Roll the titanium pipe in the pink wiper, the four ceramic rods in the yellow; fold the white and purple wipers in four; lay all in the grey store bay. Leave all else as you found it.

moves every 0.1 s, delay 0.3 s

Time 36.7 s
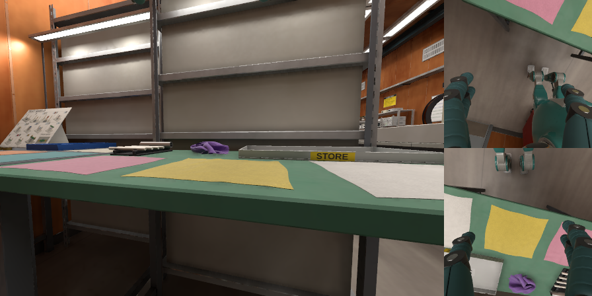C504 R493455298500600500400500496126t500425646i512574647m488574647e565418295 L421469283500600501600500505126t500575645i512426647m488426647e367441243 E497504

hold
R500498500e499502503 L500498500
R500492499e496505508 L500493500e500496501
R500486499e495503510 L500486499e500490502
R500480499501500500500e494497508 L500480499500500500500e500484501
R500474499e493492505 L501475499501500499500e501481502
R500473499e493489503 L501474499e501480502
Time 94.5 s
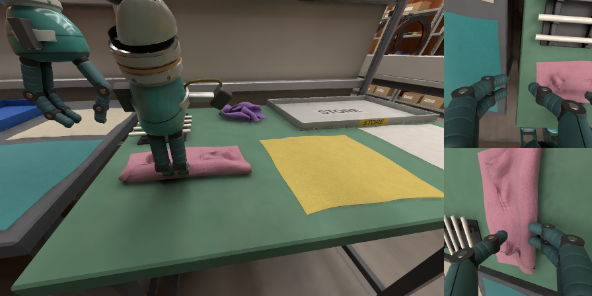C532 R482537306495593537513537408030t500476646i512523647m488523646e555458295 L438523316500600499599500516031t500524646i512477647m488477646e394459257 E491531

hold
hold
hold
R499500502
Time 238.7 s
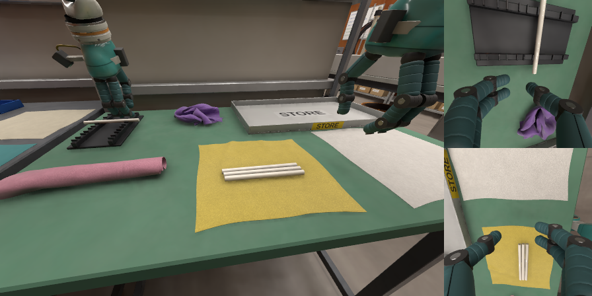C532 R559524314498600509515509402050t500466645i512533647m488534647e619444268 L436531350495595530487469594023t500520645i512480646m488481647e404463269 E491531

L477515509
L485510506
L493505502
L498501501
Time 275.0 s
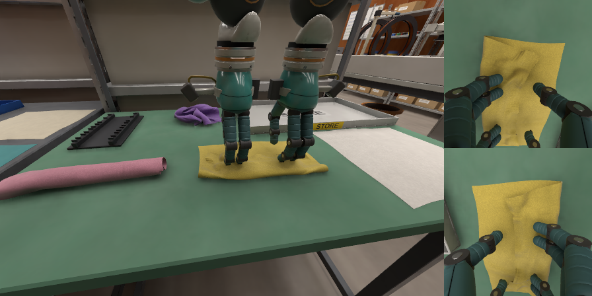C532 R531544321500600505515505401045t500468645i512531646m488531646e596461289 L503544319499600505485495599045t500531645i512470647m488470647e445460279 E491531

R501501496 L500500495
R501501496 L501500495
R501501495 L501501494
R501501494 L501501494
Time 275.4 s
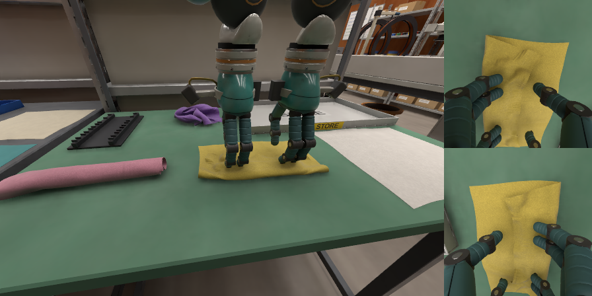C532 R531544320500600505515505401045t500468645i512531646m488531646e596461289 L504544318499600505485495599045t500531645i512470647m488470647e445460279 E491531

R500500495 L501500494
R500500495 L501501494
R501501495 L501501495
R501501496 L500500495m500499500
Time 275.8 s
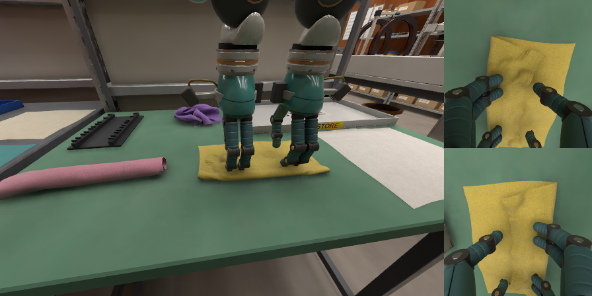C532 R532544318500600505515505401045t500468645i512531646m488530646e597460288 L504544315499600505485495599045t500531645i512470646m488470646e445459279 E491531

R501501496 L500500496
R501501497m500501501 L500501497
R501501498 L501501498
L500500499
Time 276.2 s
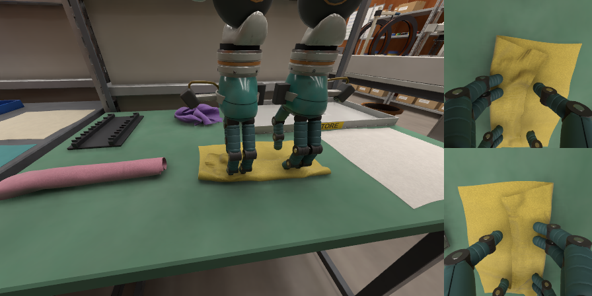C532 R532544316499600505515505401045t500468645i512530646m488530646e598460288 L504544313499600505485495599045t500531645i512470646m488470646e444458279 E491531

Ri500501501
L500500500
hold
R500501500
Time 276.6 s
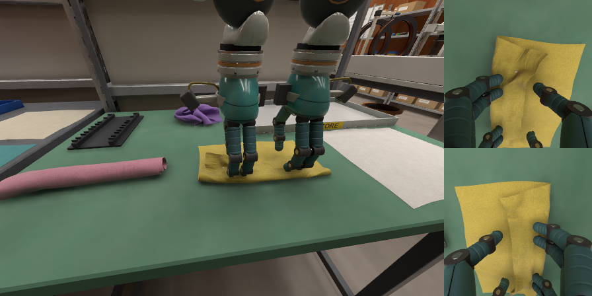C532 R532544315500600505515505401045t500468645i512530646m488531647e598460288 L504545312499600505485495599045t500531645i512470646m488469646e444458279 E491531

hold
Li500499501
hold
hold
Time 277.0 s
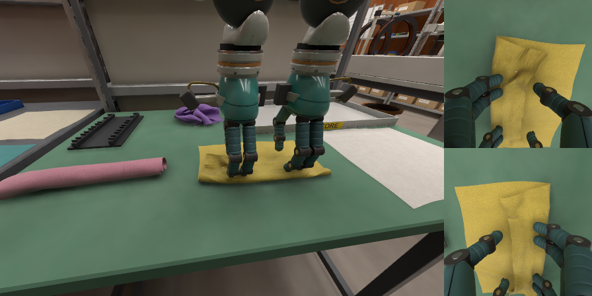C532 R532544315500600505515505401045t500468645i512530647m488531647e598460288 L504545312499600505485495599045t500531645i512470646m488469646e444458279 E491531

hold
R500500501t500501500i500499500m500498500 L500500500t500499500i500501500
R500495501t500509500i500491500m500490500 L500495500t500491500i500510500m500509500
R500490502t500503499i500497499m500497499 L499489502t500488500i500511500m500512500
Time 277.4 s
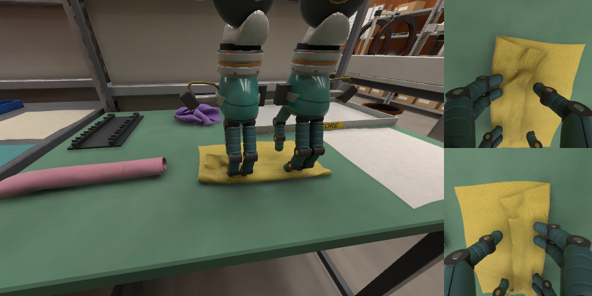C532 R532544315500600505515505401046t500468645i512531647m488531647e598460288 L504544312499600505485495599045t500531645i512470647m488469646e444458279 E491531

R503489508499500501500t500514496i500489497m500489497 L495488509499500500500t500493500i500506500
R507492515498500500500t500505500i500495500m500494500 L491492515498501499500t500495500i500505500m500505500
R509496520498499500500t500503501m500496501 L488496519498501499500t500497499i500503499m500501500
R510499522498499500500t500501502i500498501m500498501 L486498520498500500500t500492498i500508498m500504499
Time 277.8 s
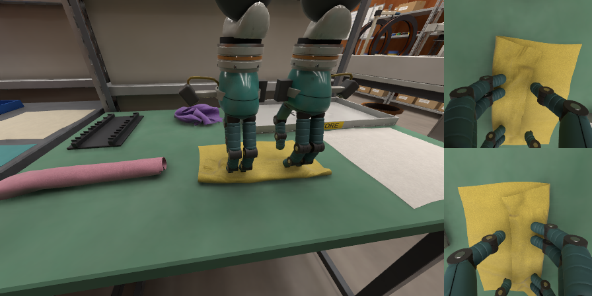C532 R532542315500600505515505401035t500473645i512526647m488525647e599459287 L504542312499600505485495599032t500525646i512477647m488475646e443457279 E491531

R510501522498500500500t500504499i500497499m500496499 L486500521498500500500t500497499i500503499m500502499
R509502522t500516494i500488496m500487496 L487501521t500494498i500505498m500506498
R508506521499500499500t500504499i500497499m500497499 L488506520499500500500t500503501i500497501m500499501
R506509520t500508497i500493498m500493498 L489510518
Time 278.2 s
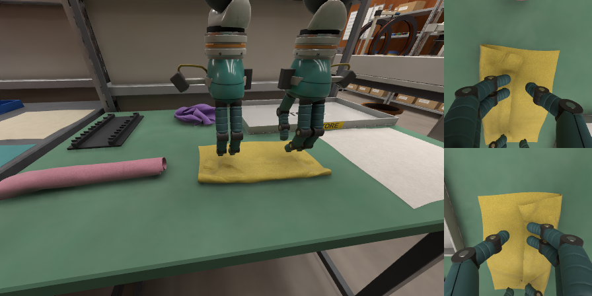C532 R536540323499600502515502401025t500479645i512521646m488520647e599459287 L499540320500600502485498599020t500519645i512482646m488481646e442458279 E491531

R503510515500500500500t500492503i500505502m500506502 L492510514
R502507510t500493503i500504502 L495507510t500502501
R501504505
L500501501
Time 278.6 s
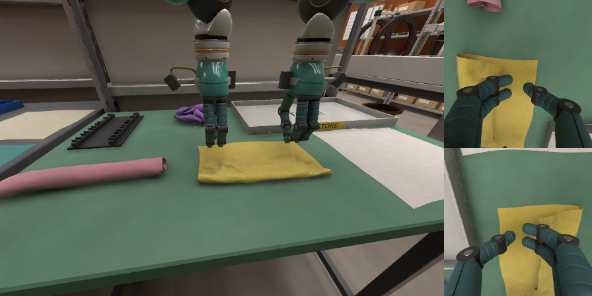C532 R539542332500600499515499401009t500488643i512514644m488513645e596462289 L494542328500600500485500599018t500517645i512483646m488483646e443463279 E491531

hold
hold
hold
R500503499 L500503499
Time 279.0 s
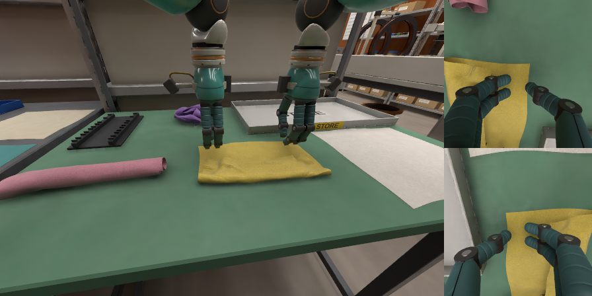C532 R540544335500600500515500401020t500481645i512518646m488518646e595464290 L492544331500600500485500599021t500520645i512482647m488482647e444465279 E491531

R500505499 L500506499
R500506499 L500507498
R500506500 L500506499
L500504499
hold
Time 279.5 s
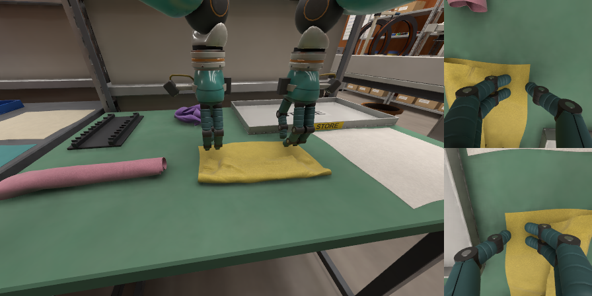C532 R540545335500600500515500401020t500481645i512518646m488518646e595465290 L492545331500600500485500599021t500520646i512482647m488482647e444465279 E491531

hold
hold
R500501500
R500502500 L500501500
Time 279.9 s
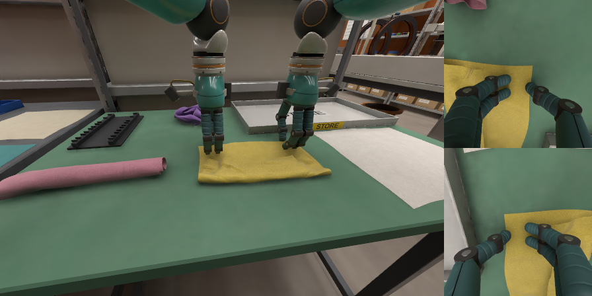C532 R540547335500600500515500401020t500481645i512518646m488518646e595465290 L493547330500600500485500599021t500520646i512482647m488482647e444466279 E491531

R500503500 L500502500
L500503500
L500503501
Rt500499500i500501501 L500504501
hold
Rm500501501
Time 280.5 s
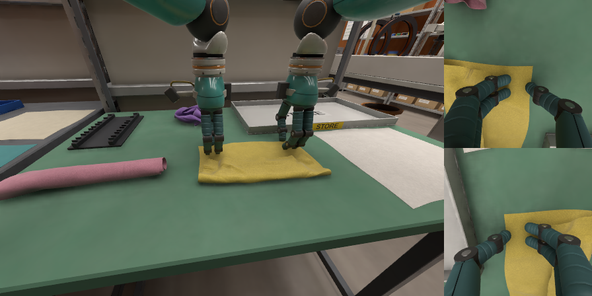C531 R540547335500600500515500401020t500481645i512518646m488518646e595466290 L493547330500600500485500599021t500520646i512482647m488482647e444467279 E491531

R500503500 Lt500501500
Ri500502501
hold
R500503500t500504500i500496500m500496500 L500503500t500496500i500504500m500504500
R500502499 L500502499
R501502498t500505500m500496500 L500502498i500504500m500504500
R501502498t500505500i500496500m500496500 L500501498t500496500i500504500m500504500
R501502497m500496500 L500501498t500496500i500504500m500504500
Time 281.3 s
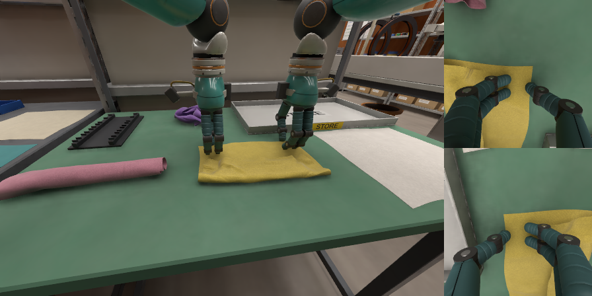C531 R540547335500600500515500401019t500481645i512517646m488517646e595466290 L493547330500600500485500599020t500519645i512482646m488482646e444467280 E491531

R501502497t500505500i500496500m500496500 L500501498t500496500i500504500m500504500
R501502498t500504500m500496500 L501502497t500496500i500504500m500504500
R501502498t500504500i500496500m500496500 Lt500496500i500504500m500504500
R501502498t500504500m500496500 L500502498t500496500i500504500m500504500
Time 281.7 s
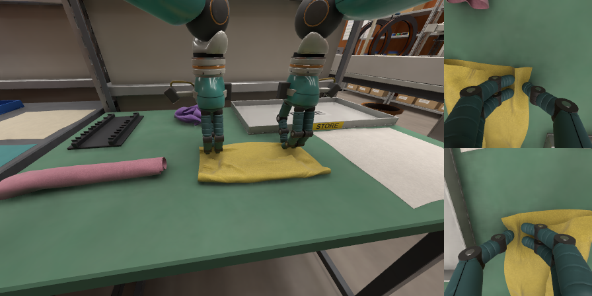C531 R540547334499600500515500401009t500486645i512512646m488512646e596465289 L493547329500600500485500599010t500514645i512487646m488487646e443466280 E491531

Rt500504500i500496500m500496500 Lt500496500i500504500m500504500
R500503499t500504500m500496500 Lt500496500i500504500m500504500
Rt500505500i500496500m500496500 L500503500t500496500i500504500m500504500
Rt500505500i500496500m500495500 Lt500496500i500504500m500504500
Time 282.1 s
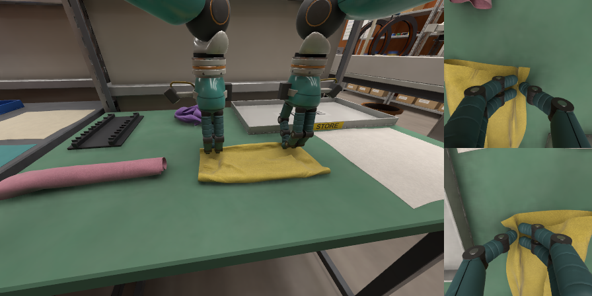C531 R540547333499600500515500401000t500491645i512508646m488508646e596465289 L493547328500600500485500599001t500509645i512492646m488491646e443466279 E491531

Rt500506500i500495500m500495500 Lt500495500i500505500m500505500
Rt500501499i500494500m500494499 Lt500495500i500505500m500505500
Rt500505497i500497498m500496498 Lt500496498i500502499m500503499
Rt500510495i500493496m500492496 Lt500491496i500506497m500507497
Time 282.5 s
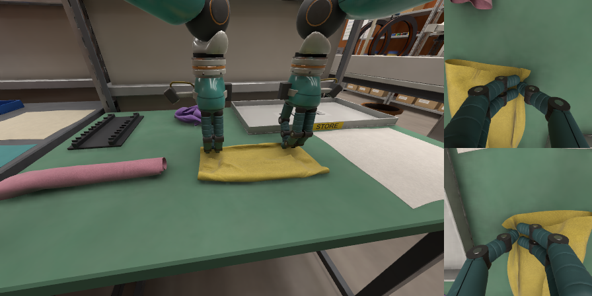C531 R540547333499600500515501401000t500493646i512506647m488506647e596465289 L493547329500600501485499599000t500507646i512495647m488494647e443466279 E491531

Rt500515493i500491495m500490495 Lt500487493i500510495m500511495
Rt500516494i500490496m500489496 Lt500486493
hold
Lt500487494
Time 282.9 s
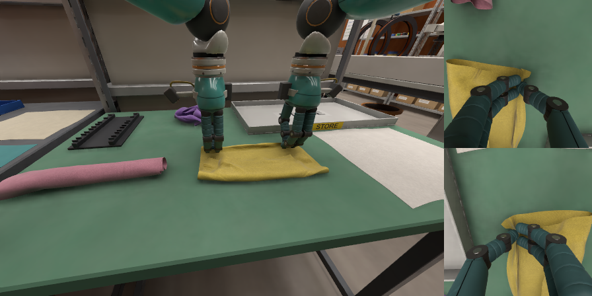C531 R540547333499600500515500401000t500493646i512505647m488505647e596465289 L493547329500600501485499599000t500506646i512496647m488495647e443466280 E491531

Rt500514493m500489495
R501503499 L500502499500500500500
R501500499 L500499499
R501497499501500499500 L499496499
